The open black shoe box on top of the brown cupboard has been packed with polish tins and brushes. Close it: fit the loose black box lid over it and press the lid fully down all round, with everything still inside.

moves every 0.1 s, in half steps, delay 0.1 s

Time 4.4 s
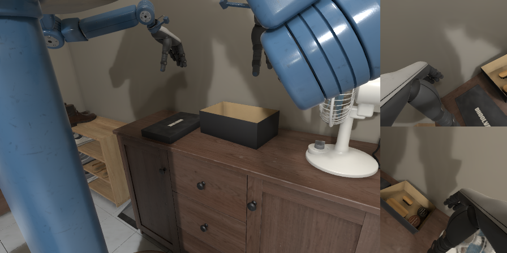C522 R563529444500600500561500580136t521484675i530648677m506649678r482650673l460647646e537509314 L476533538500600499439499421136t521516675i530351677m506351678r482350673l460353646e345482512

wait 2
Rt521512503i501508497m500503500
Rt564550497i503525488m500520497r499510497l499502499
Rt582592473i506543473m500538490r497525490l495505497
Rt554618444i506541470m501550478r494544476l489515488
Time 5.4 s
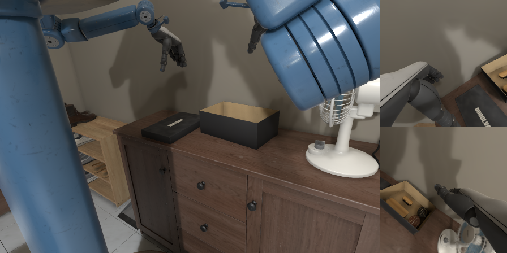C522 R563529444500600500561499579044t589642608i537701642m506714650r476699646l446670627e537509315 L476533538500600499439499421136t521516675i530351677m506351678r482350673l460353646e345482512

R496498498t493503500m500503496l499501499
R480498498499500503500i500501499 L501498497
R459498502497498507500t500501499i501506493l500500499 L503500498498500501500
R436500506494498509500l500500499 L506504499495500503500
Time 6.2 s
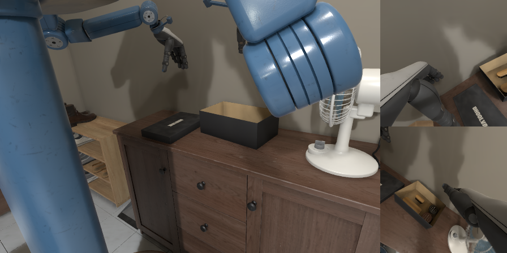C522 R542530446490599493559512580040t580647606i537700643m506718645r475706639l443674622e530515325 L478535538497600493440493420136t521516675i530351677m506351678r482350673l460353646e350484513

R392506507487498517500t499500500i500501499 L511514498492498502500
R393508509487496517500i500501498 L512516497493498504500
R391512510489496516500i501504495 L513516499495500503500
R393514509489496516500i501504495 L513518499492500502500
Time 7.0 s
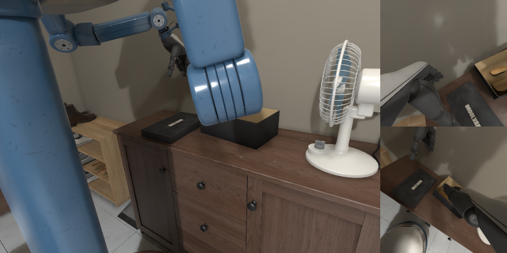C522 R494536450468591476550538578042t579647605i538704637m506718645r475706639l443675620e508524343 L483545538492598481442480421136t521516675i530351677m506351678r482350673l460353646e360487513

R397524508489498516500e521496534 L514528496492498502500
R399528507490498518500e523498535 L514532496492498502500
R401530506491498517500e526498536 L513534499495500503500
R401532506491498517500e522498536 L512538497495500503500
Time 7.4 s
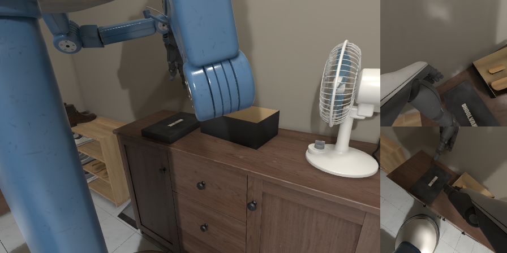C522 R471541452459585467543550575042t579647605i538704637m506718645r475706639l443675620e511524351 L486552538490596475443474422136t521516675i530351677m506351678r482350673l460353646e365489512

R401536506491500517500e521496539 L511542498494498501500
R402542508491500517500e525492541 L511546498494498501500
R406550508491500517500e520492541 L511552498495498503500
R411556507491500517500e523492542 L512558497495500503500
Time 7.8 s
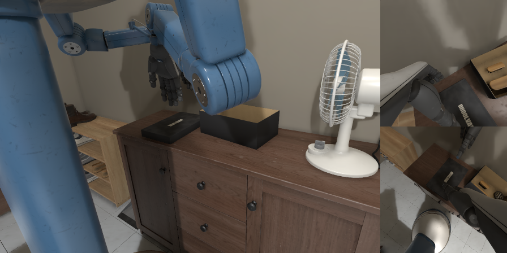C522 R449550453451577459536560571042t579647605i538704637m506718645r475706639l443675620e515522360 L488562538488595470444468423136t521516675i530351677m506351678r482350673l460353646e370492510

R414560505493500516500e517494539 L512564497495500503500
R429562503496502512500e493500523 L511566498496498500500
R443560502496502509500e473506505 L507562496497498499500
R461550501497502507500e474506499 L502550496500500500500
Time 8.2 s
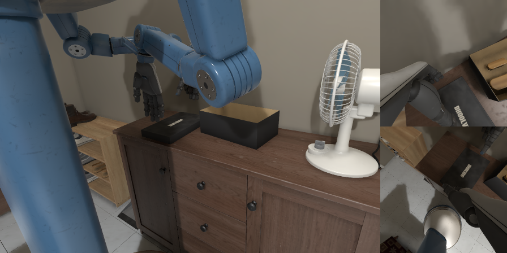C522 R433561455445570454529567568042t579647605i538704637m506718645r475706639l443675620e516522366 L491574538486593465445463425136t521516675i530351677m506351678r482350673l460353646e375495508

R474536499500504504500e484504496 L502534496
R490520499 L502518499
L501504497500498500500
L501498497
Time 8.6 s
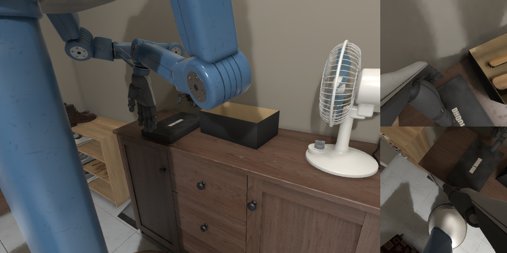C522 R426570455442567453527570566042t579647605i538704637m506718645r475706639l443675620e512523366 L491583538485592465445463425136t521516675i530351677m506351678r482350673l460353646e377497506

R501498497
hold
hold
L501494497
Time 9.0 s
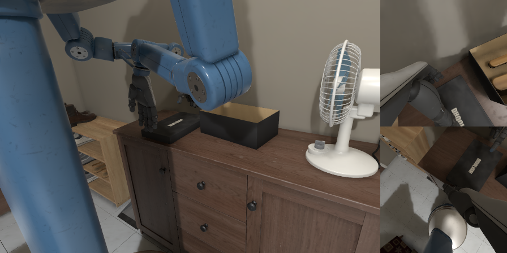C522 R426570455442567454527569567042t579647605i538704637m506718645r475706639l443675620e512523365 L491583538486592464446462425136t521516675i530351677m506351678r482350673l460353646e377497506

R500496496 L500494496
R501496495
hold
hold
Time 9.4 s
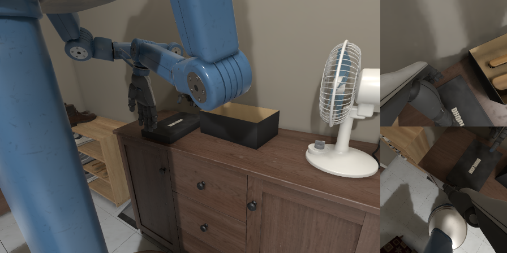C522 R426569455442567454527569567042t579647605i538704637m506718645r475706639l443675620e512523365 L491583537486592464446462425136t521516675i530351677m506351678r482350673l460353646e377497506

hold
R506536510 L503534501
R511570519 L504570502
R511570514 L502572499
R507546508 L499548498
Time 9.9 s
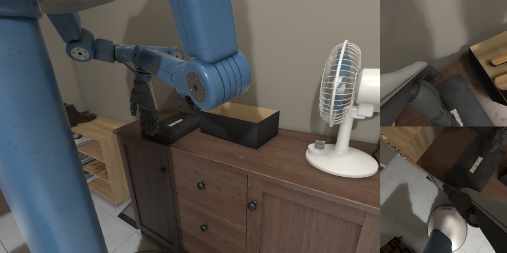C522 R427579457442567453527570566042t579647605i538704637m506718645r475706639l443675620e511523366 L491592538485592464445462425136t521516675i530351677m506351678r482350673l460353646e381500504

R511522510 L494522490
R514506515 L486506481
R516498518 L485498479
R513498513 L489498481
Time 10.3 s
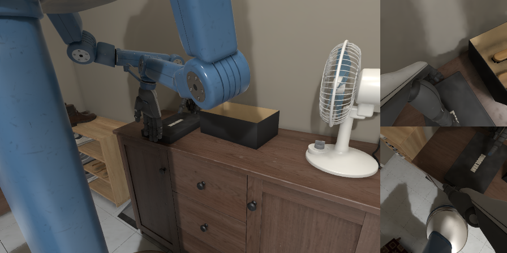C522 R430583460442567453527570566042t579647605i538704637m506718645r475706639l443675620e511523367 L490597537485592464445462425136t521516675i530351677m506351678r482350673l460353646e380501502

R510498508 L494498487
R506498506m500502498 L497498490e500496504
R504490502 L498490492m500503501
R503476501m500505495 L496476493i500502501m500504501
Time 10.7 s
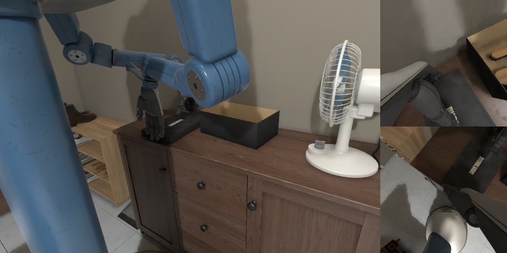C522 R431583462442567453527570566040t579647605i538704637m506713649r475706639l443675620e512523369 L489597535486593465445463425136t521516675i530350676m506348677r482348672l460353646e377501502

R503454501m500506493 L497456495i500503501m500505501r500502501
R503434501m500507492e514494515 L497436495r500503501
R503416501 L499418494m500505501
R505406501m500508491 L499406494i500502501
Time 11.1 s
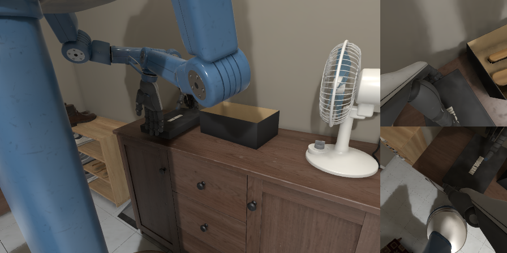C522 R431573462442567454527570566040t579647605i538704637m506714649r475706639l443675620e513522370 L489586535486593465445464425136t521516675i530351677m506349678r482349673l460353646e373498505

R505398504m500507491e514492534 L499402494m500505501
R505400504e541480552 L499404494
R505418501e557472559 L499422494m500506501
R508442502m501509489e553472552 L499444494i500503501r500503500
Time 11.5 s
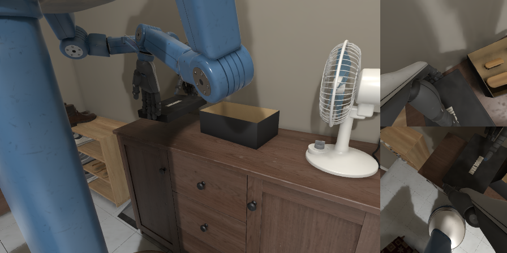C522 R431553462442567454528570566041t579647605i538704637m506715648r475706639l443675620e520519378 L489566535487593466445465424136t521516675i530350677m506349678r482349673l460353646e370493509

R505468501e532482534 L498470492
R504486502m501509489 Lm500507500
Rm500508489
Rm500508489 Li500503501r500502501
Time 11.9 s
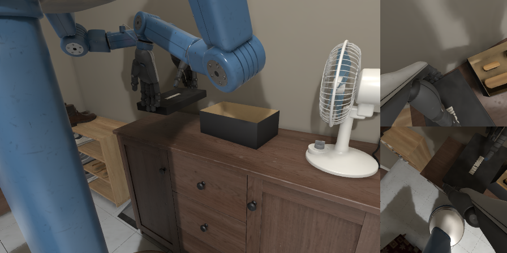C522 R431547462442566453527570566042t579647605i538704637m506717646r475706639l443675620e523517381 L489560535486593465445464425136t521516675i530351677m506350677r482350672l460353646e370492511

L498500492498500501500m500507501
R505496501m500508490
hold
Lm500508502
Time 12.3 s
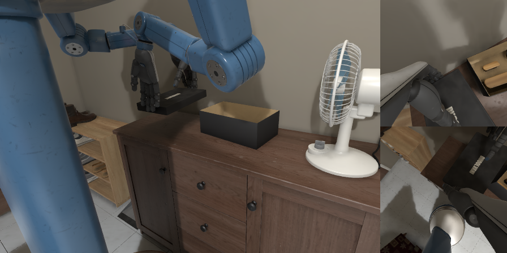C522 R431547462441566453526571566042t579647605i538704637m506717645r475706639l443675620e523517381 L489560535486593466445464425136t521516675i530351677m506350677r482350672l460353646e370492511

Li500504501
Lr500503501
hold
hold
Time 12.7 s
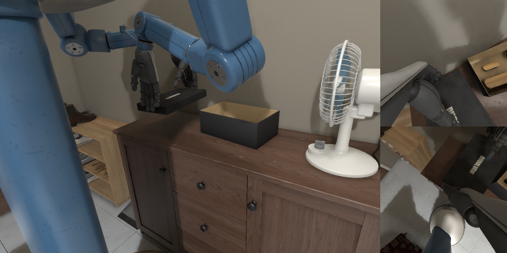C522 R431547462441566453526571566042t579647605i538704637m506717645r475706639l443675620e523517381 L489560535486593466445464425136t521516675i530352677m506350678r482351673l460353646e370492511

Li499504501m500508501r500502501
Rm501508491
Li499505501
R509498499 L498500492i500503501
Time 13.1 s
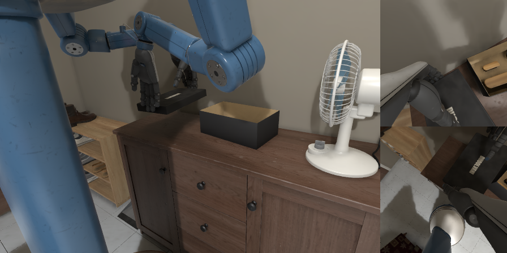C522 R431547462441566453526571566043t579647605i538704637m507719644r475706639l443675620e523517381 L489560535486593466445464425136t521516675i530353677m506351678r482351673l460353646e370492511

R524496490503494498500m500507491e541484510 L502498492498494501500r500501500
R543494479502490496500e570472511 L507498489498488501500i500504501
R566492470504484495500m500506492e578468497 L513498487498482501500i500506501
R581490460505480497500m499505494e575470480 L517498485497478502500i500507502m500506501
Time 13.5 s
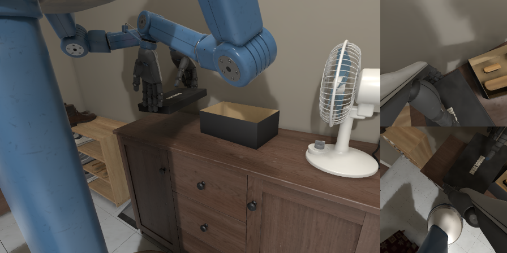C522 R438547458446566448521571567042t579647605i538704637m507718645r475706639l443675620e534513381 L491560534490593465451464421136t521516675i530354677m506352678r482351673l460353646e372494509

R591490454503476498500m499505493 L518498484497476502500i499508502
R597490455502474496500 L518498484497474499500i499509503r501500500
R601490458502474496500m500508489 L517496482497472499500i499510503r500499500
R603490461502472496500m500510487 L517496482497472499500i499511503m500504501e527512491
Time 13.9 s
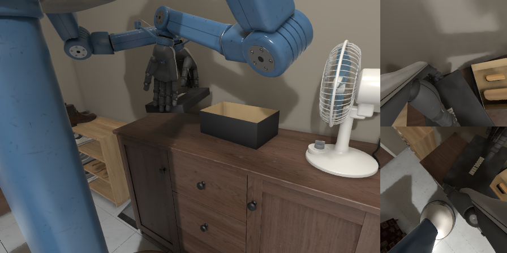C522 R458545447457566439509570570041t579647605i538704637m506715648r475706639l443675620e550506374 L495559532498593462466464413136t521516675i530355678m506353678r483351673l460353646e376497506

R603492466502472496500m500511486 L517498482496474500500i500512503
R605492469502472496500m499511486 L518498480496474500500m500503501
R607490475502472496500m499509487 L517498478496474500500
R608490477504474495500m499509486 L518498475496474500500m500503500
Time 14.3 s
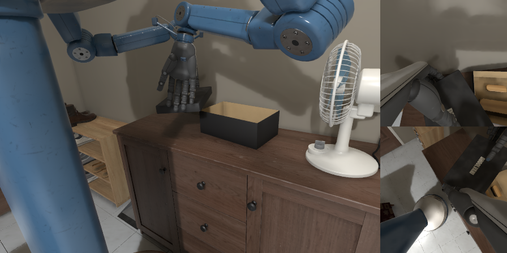C522 R481544439471566431495571570042t579647605i538704637m506718645r475706639l443675620e564498367 L500559530507592461484463409136t521516675i530356678m506353679r482350673l460353646e380500504

R607490480504474495500m499509487 L518498475495472499500i499511502m500502500
R607492484505472497500m499509488 L518498475495472499500
R608492489505472497500m499510487 L517498474495474499500
R607492491505472497500 L517500471493474500500i499515504
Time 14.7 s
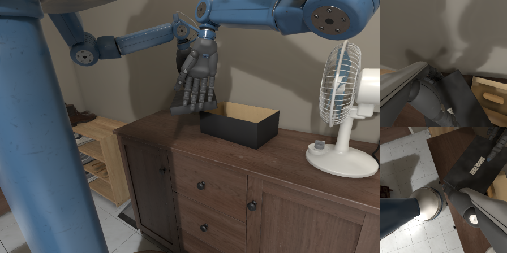C522 R504543434487566426481572567042t579647605i538704637m506717645r475706639l443675620e575488362 L504558527516591462503461408136t521516675i530355678m506352678r482350673l460353646e384504499

R606490494507472496500 L519500470495474499500i499516504m499502500
R607490499508472498500m500510488 L519500470495474499500i499513503
R606492501508474498500 L521498469493474497500
R605494504508474498500 L521498469493472497500i499512502
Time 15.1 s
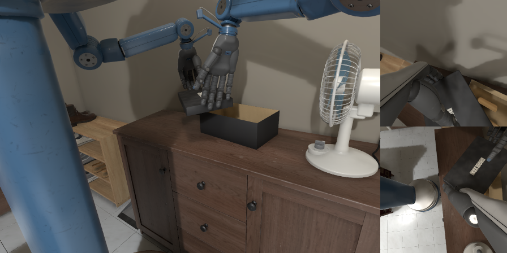C522 R528543432504566425469572562042t579647605i538704637m507718645r475706639l443675620e583479358 L508558524526590465521459411136t521516675i530356678m505352678r482350673l460353646e390508493

R603494508508472498500 L521500466493472497500m500501500
R603492512508472498500m499509487 L523500465493474497500i499513503e535514472
R603494515506472499500m499510486 L525500464493474497500i499512503e536512474
R604494517506472499500m499510487 L528500462494474494500
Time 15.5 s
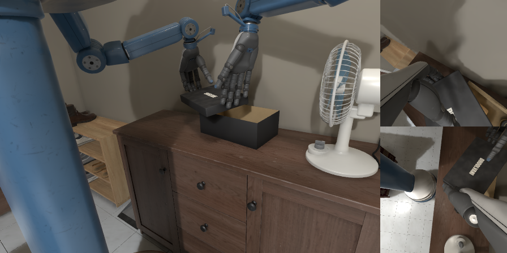C522 R552542432520566428457572554042t579647605i538704637m507717645r475706639l443675620e588471357 L513558519535588469538456418136t521516675i530355678m505351678r482350673l460353646e395511487

R600494519509472499500 L530500461494474494500i499514503
R599494520509472499500m499509487 L533500459494474494500
R600496522509472499500m499511485e519468507 L538502458495476496500e543504483
R595498522509474499500 L542504461495478496500i499512503e542494503
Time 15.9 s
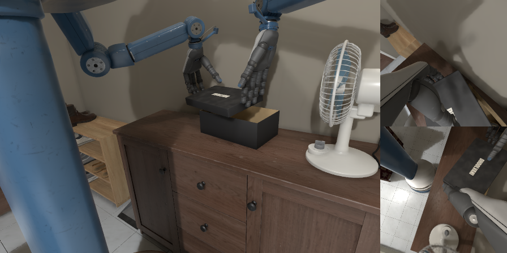C522 R576542435535566434448573545042t579647605i538704637m506717646r475706639l443675620e591465358 L520558512543587475552454428136t521516675i529356678m505351678r482350673l460353646e402514481

R585500521508480502500m499511485 L546504468497482495500e541486513
R569502514508486502500m499511484 L546506472495488496500i499514503e539482518
R547504509508492502500m499512482 L541504480495494496500i499513503m500501501e535478528
R526504505m499511483 L533504485e528480527
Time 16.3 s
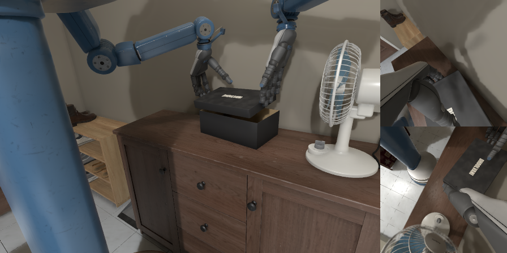C522 R593544438542566438444573540042t579647605i538704637m506718645r475706639l443675620e593461358 L529560509547586480559453434136t521516675i529355678m505351678r482350673l460353646e409510484

R508500505m499510485 L519500489e519486519
R494496506507498503500m499509487
R488494507m499509488 Li500514503r500500499
Rm499509487
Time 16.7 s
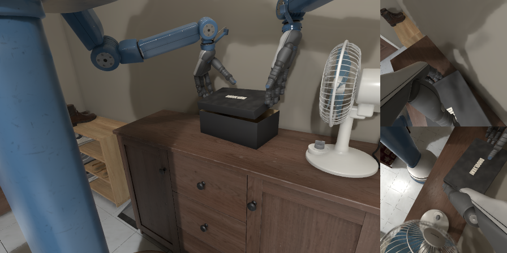C522 R595544437543566439444573540042t579647605i538704637m506717645r475706639l443675620e593461358 L531560508547586480559452434136t521516675i530355678m506350678r482350673l460353646e410509487

hold
Li499515504m500503500
R492498510 L505500490495500499500r500500501
R495498510505496504500m499511487 L504504491492498502500i499514503e517490509
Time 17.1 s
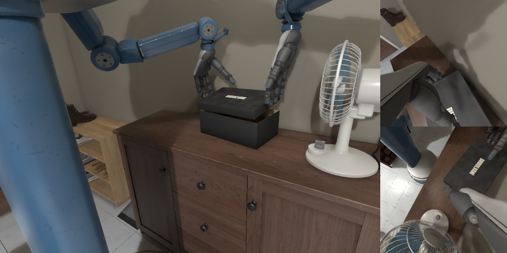C522 R595544438543566439444573540041t579647605i538704637m506715645r475706639l443675620e593461358 L531560508547586479559452435136t521516675i530354678m506350678r482349672l460353646e410509487

R497502514 L502508492490498503500m500503500e519484516
R495506515506496506500 L501510495489498505500i499512503e520484518
R494508513504496507500m498511487 L500510496490498503500i499513503e519488512
R493508511m498510488 L501510495492498502500e515494505
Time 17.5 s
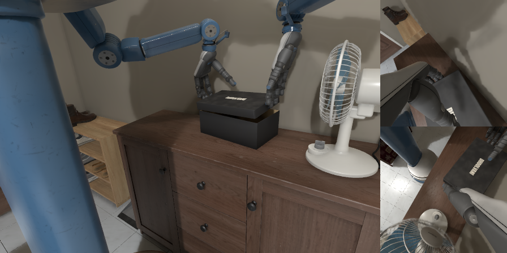C522 R597546439545567440442572538042t579647605i538704637m506717644r475706639l443675620e593461359 L531563508543587476563452439136t521516675i530354678m506350678r482350673l460353646e412506490

R491506508 L502508492
Rm499509488
Rm499509488
Li498513503
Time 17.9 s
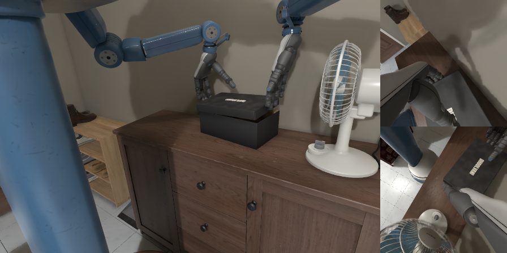C522 R597547439545567440442572537043t579647605i538704637m506719644r475706639l443675620e593462360 L530565508542587475564452440136t521516675i530355678m506351678r482350673l460353646e413506490

Rm500509488
Rm500509489
R489500509507500503500 L503500493498502497500
R488504507508500502500m499509487 L501506495500502496500
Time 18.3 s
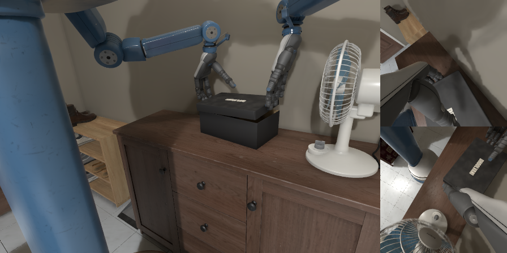C522 R597548439545567440442572537042t579647605i538704637m506718645r475706639l443675620e593462360 L530565508542587475564452440136t521516675i529356678m506351678r482350673l460353646e413506490

R488508507m499509488 L502508496
R491506508 L505508497498500497500m500501501
R496502512m500505493 L508504498i500512503
R498500513m500509488 L511500498
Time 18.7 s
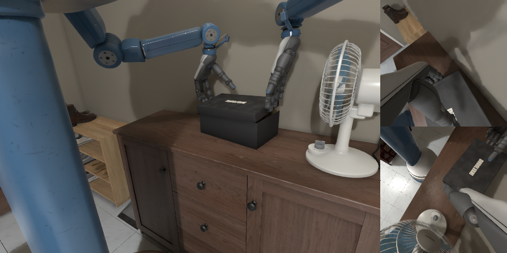C522 R597549440545567441443573538042t579647605i538704637m506717646r475706639l443675620e592463360 L530567509543587476563452440136t521516675i529356678m506352678r482350673l460353646e412506490

R501500513503498505500m500511485 L512500500497500499500
R501500513501498506500 L512500500494500501500m500500499
R501500513498500508500m499511484 L512502497492502502500
R501502513499500510500 L511504495490502503500i499511502
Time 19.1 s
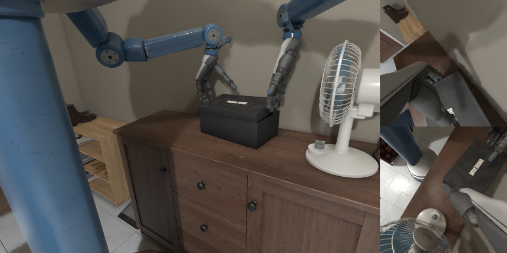C522 R599550441545566440441572536042t579647605i538704637m507718645r475706639l443675620e592463363 L532568510542587475565452441136t521516675i530356678m506351678r482350673l460353646e415506490

R502504511499500510500 L511504491490500503500e530486507
R501504506499500510500 L512502488492500502500e529482513
R498502504m498509488 L512498488i499515504e523482514
R496502500 L510498485i499516504m500502501r500501500e516486511
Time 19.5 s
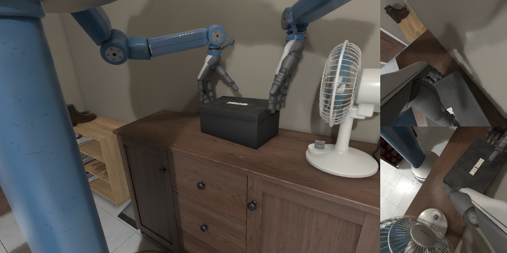C522 R601552442542565437438571533042t579647605i538704637m507718644r475706639l443675620e591464367 L534569510538588471567452443136t521516675i530354678m506350677r482349673l460353646e419503493

R493504500m498509489 L507496484496502498500i499515503e513492506
R489506502m498509489 Li499514503r500502500
R489506505m499509488 L504496488r500501500
R489508505 L503498489i499515504
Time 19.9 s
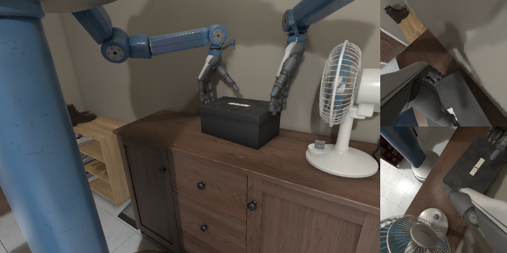C522 R602554441542565437438571533042t579647605i538704637m506717646r475706639l443675620e591465366 L534569509538588471566452442136t521516675i530355678m506351678r482350673l460353646e420502494

R487508506 L502500492
R486508508m499510486 L501500495i499513503
hold
R489498509m499511485 Li499511502
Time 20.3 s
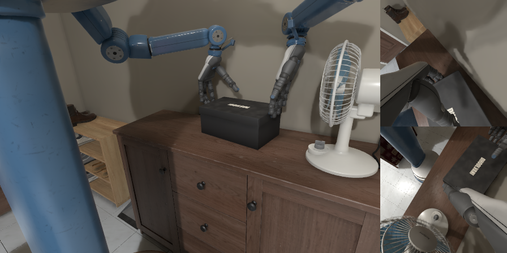C522 R601556441542565437438572533042t579647605i538704637m506717646r475706639l443675620e590466367 L534570509538588471566452443136t521516675i530355678m506351678r482350673l460353646e419502494

hold
Rm500511485 Lm499502501
Li499512503
R489504509 L505506492496500498500i499513503r500499500
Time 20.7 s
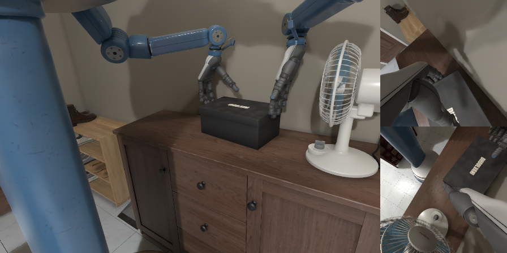C522 R602556441542565437438572533042t579647605i538704637m506717645r475706639l443675620e590466367 L533570509538588470566452443136t521516675i530355678m505350678r482350673l460353646e419502494

R490514511504500507500 L506516494m500503500
R490520511 L505520492496500498500i499515504
R491518508 L503518493496500498500i499513503r500501500
R508510486503502505500m499511486 L484510512498500497500
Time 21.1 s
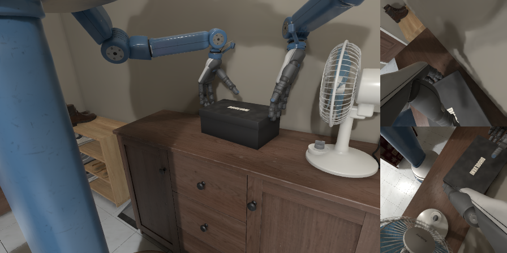C522 R602561441542565437437571532042t579647605i538704637m507717645r475706639l443675620e589467369 L533574510537588470567452443136t521516675i530355678m505351678r482350673l460353646e420502493

R530502461503504505500 L460500534501502495500i499513503
R530492461501504506500m499508489 L462488534503504493500m500499500e461496524
R515480479500504504500m500496506 L484476517503504493500i501493499e482492520
R496466500499504503500m500491512 L506460499503504493500i501486497
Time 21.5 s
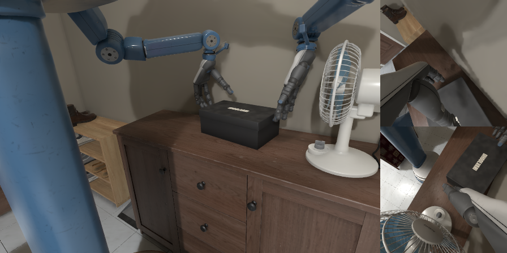C522 R607560435538567436436569534047t579647605i538704637m506727633r475706639l443675620e591466363 L528572515540587471564451440136t521516675i529365681m505352678r482350673l460353646e412502496

R487454506497504502500m500491512 L513448490504502495500i501487497m500499500
R474456518497504502500 L522452478502502496500
R461470533 L532468464i500497499
R457490538 L536488459502502499500
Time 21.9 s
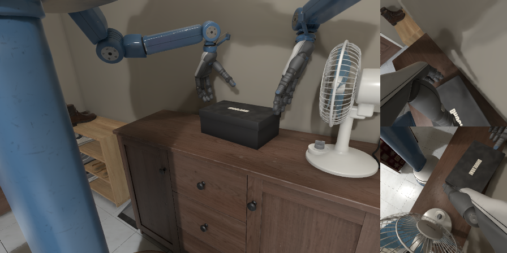C522 R603552438535567434435568534042t579647605i538704637m506718644r475706639l443675620e591464364 L532564512542587472561451439136t521516675i530352677m505351678r482350673l460353646e413502496

R464504533 L533504466
R477516521 L516518481500500500500e525498492
R488520507e492506526 L504520491e512496497
R495520499 L496518498
